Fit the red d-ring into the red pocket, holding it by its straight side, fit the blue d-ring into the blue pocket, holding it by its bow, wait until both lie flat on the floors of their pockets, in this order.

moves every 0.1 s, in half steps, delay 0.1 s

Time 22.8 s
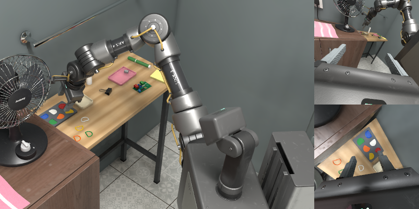C541 R434787580464590523459462583059e515696569 L487764414478510597597489524110e528768291

R498500499
R500500497
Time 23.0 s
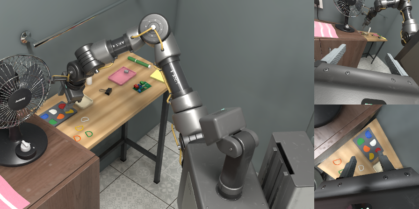C541 R434787580464591523459462583059e515696569 L487764415478511597597489524110e529768291

hold
hold
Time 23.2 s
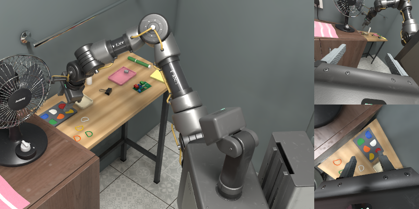C541 R434787580464591523459462583059e515696569 L487764414478510597597489524110e529768291

hold
hold
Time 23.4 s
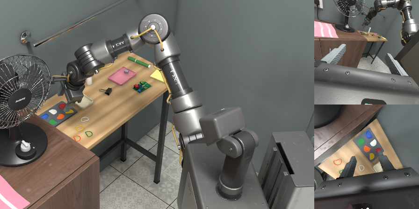C541 R434787580464591523459462583059e515696569 L487764414477511597597489524110e529768291

hold
hold
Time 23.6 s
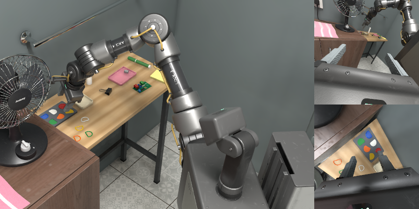C541 R434787580464591523459462583059e515696569 L487764414477511597597489524110e529768291

hold
hold
